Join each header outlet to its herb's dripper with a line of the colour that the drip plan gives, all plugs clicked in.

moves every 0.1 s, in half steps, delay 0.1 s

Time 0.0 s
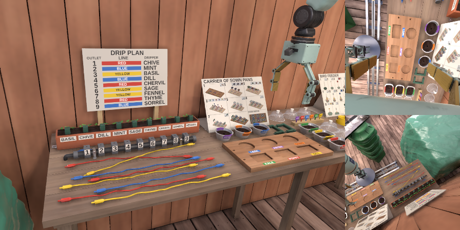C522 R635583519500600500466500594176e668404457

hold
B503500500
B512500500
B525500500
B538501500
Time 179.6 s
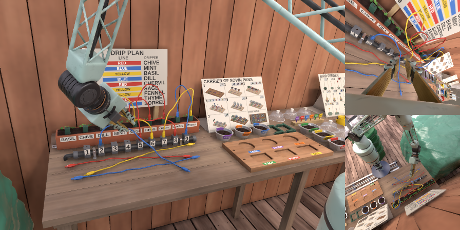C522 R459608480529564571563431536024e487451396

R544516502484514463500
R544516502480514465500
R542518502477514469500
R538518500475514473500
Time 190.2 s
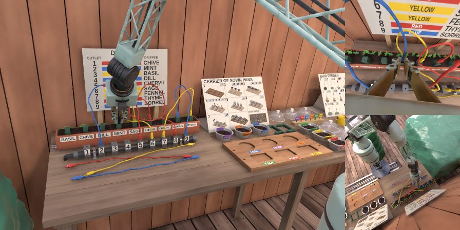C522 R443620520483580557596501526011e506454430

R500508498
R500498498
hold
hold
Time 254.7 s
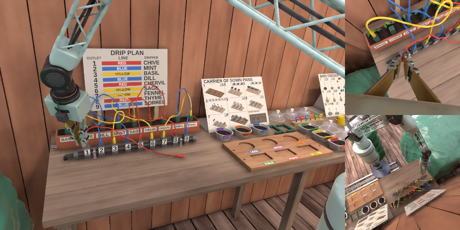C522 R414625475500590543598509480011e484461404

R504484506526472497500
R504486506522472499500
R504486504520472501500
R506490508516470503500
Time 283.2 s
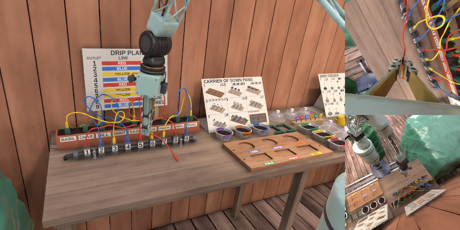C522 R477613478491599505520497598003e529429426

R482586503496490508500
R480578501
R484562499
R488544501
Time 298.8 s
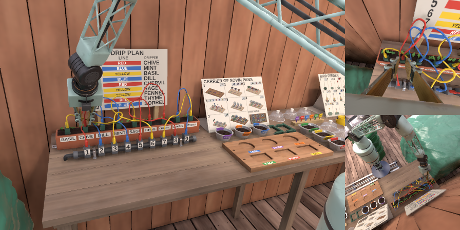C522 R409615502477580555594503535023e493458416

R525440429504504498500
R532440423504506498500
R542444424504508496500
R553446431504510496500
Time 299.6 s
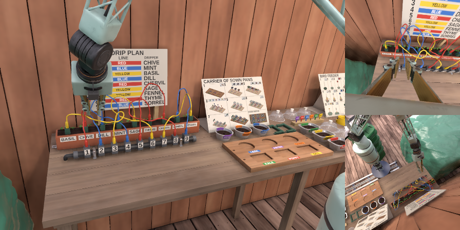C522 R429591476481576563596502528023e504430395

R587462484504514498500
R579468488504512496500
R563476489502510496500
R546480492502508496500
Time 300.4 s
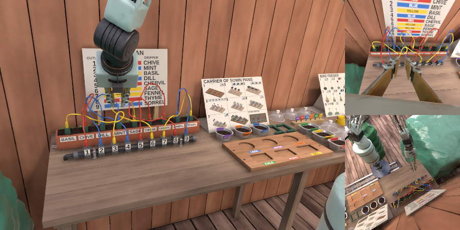C522 R451581472486573567598501519023e516417388

R484524499498502498508
R468548498498500498500
R452574498496496496500
R446584495494490496500
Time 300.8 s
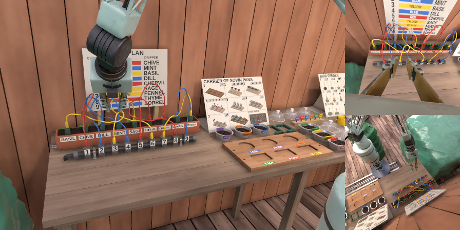C522 R447588472488574566598499519031e511421390

R442592495492488498500
R438598495490486500500
R436596495488484499500
R436594497488484499500
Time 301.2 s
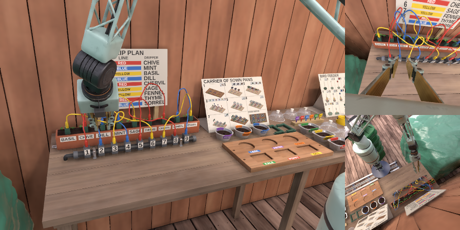C522 R434607470486578561597497526031e498436394

R436594503490486502500
R437590513492488504500
R446570531
R460550548498494506500
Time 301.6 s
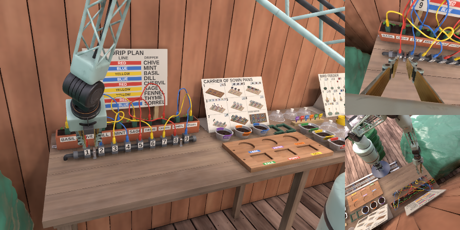C522 R422627472483582555594497533031e488452400

R472528549
R482514541
R489504523
hold
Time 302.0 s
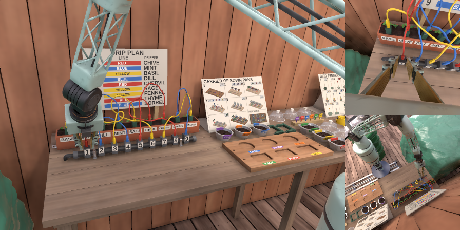C522 R416633480481582554594499534031e485461407

hold
hold
R500498502500500500468
hold
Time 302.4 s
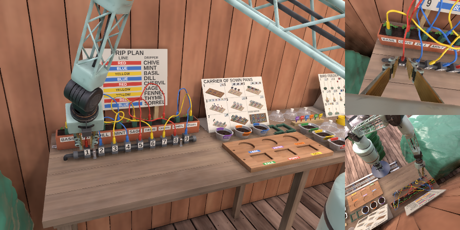C522 R416633481480582554594500535031e486461407

R500498500
hold
hold
hold
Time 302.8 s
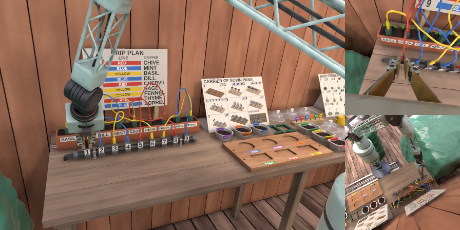C522 R416632481480582554594500535011e486461408

hold
R500502500
R500508500
R500514500
R500520500
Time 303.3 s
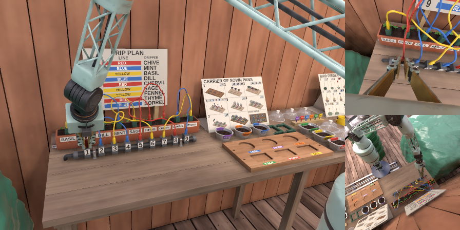C522 R416632481480582554594500535011e486462407

hold
hold
R500508500
R500500500
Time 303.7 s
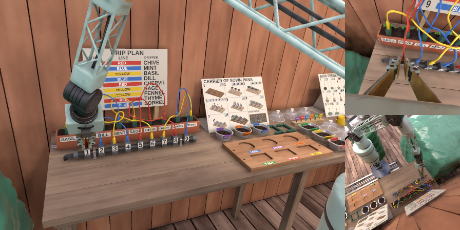C522 R416633481480581555594499534011e485462407

hold
hold
R500498500
R500496500
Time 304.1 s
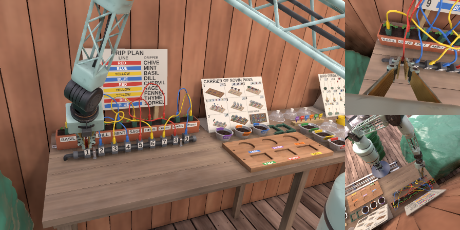C522 R416633481480582554594500535011e486462408

hold
hold
R500496500500500500512
hold
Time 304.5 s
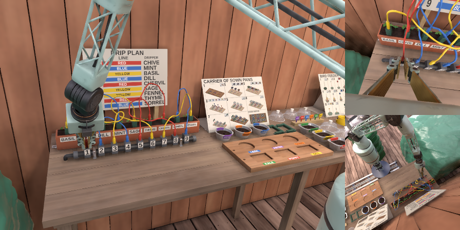C522 R416633481480582554594500535011e486461408

hold
R500496500502500502500
hold
hold
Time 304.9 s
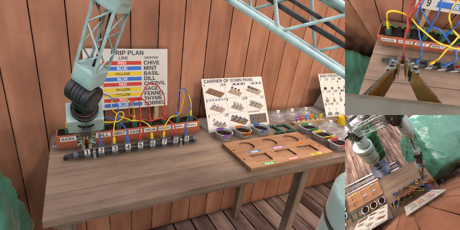C522 R416633481480582553594500535011e486461408

R500496500
hold
hold
hold
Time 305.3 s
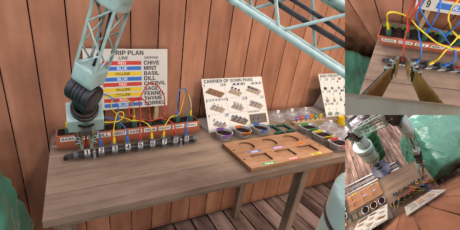C522 R416632481480582554594500535023e486461408

R502488492
R507466480
R509436474502500500500
R509412474504502502500
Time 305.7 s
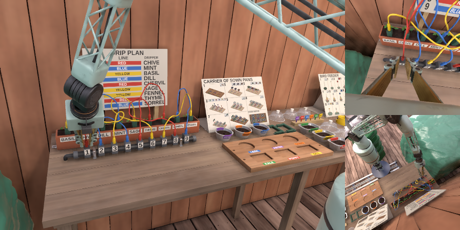C522 R417627479480582554594500535023e487458406

R509400484506504504500
R508390496510508506500
R520392503510510506500
R542400500510512504500
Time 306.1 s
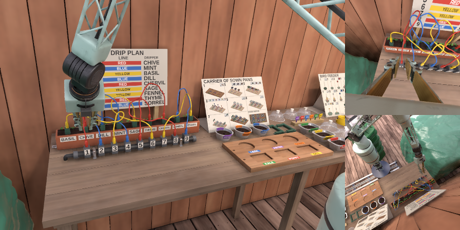C522 R419606476477578559595503532023e494443399

R568412493508514500500
R589430488506514496500
R597446485506514494500
R595456485506514494500
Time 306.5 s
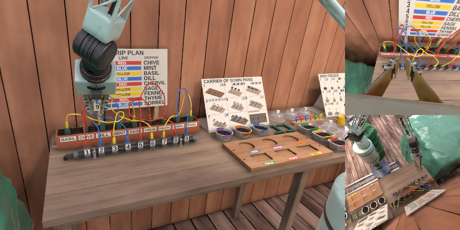C522 R434588474481574564597503525023e505428393

R581466486504512494500
R567474489
R546482494500506494500
R522494499
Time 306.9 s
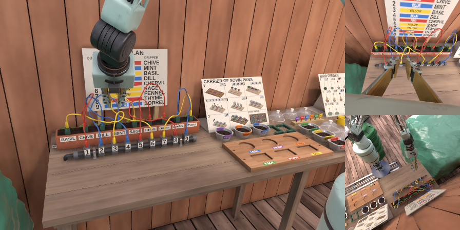C522 R449581471485573567598502520023e514418389

R506502500500504496500
hold
R500500500
hold
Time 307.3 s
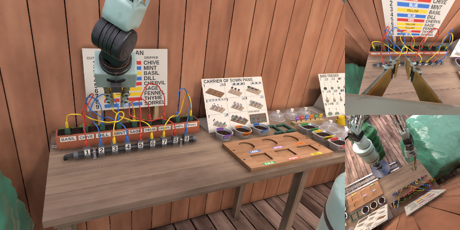C522 R451581471487573567598500518023e515417388

hold
hold
hold
hold
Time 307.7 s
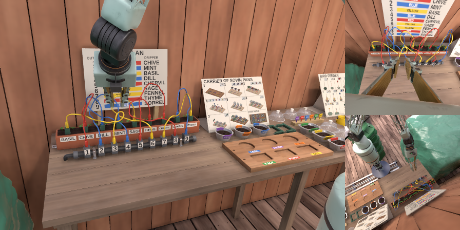C522 R451581471488573567598500518023e515417388

hold
hold
hold
hold
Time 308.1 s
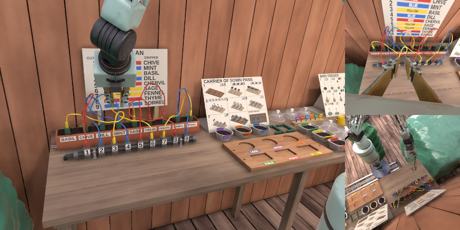C522 R451581471488573567598500518023e515417388

done
